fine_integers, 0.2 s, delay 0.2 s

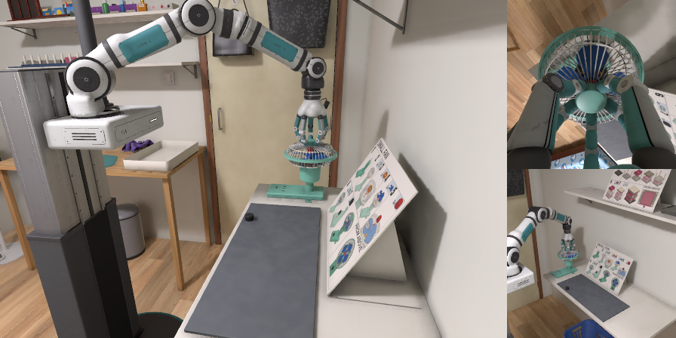R 697 280 1117, 0 0 -100, 5 -100 0, 38, tips 0 -27 146, 25 -8 146, 15 22 146, -16 22 146, -27 -8 146. Base. Camera 683 -852 1405, -17 93 -33, 99 16 -3
69684,28044,111674,31359,755,-45,3804,0,-2681,14578,2493,-783,14577,1521,2181,14590,-1638,2229,14573,-2663,-800,14551,0,0,0

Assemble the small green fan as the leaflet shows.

69716,27979,112025,31351,719,-79,2475,0,-2594,14535,2298,-691,14483,1372,2027,14491,-1488,2077,14474,-2466,-712,14456,-9,-3,-1
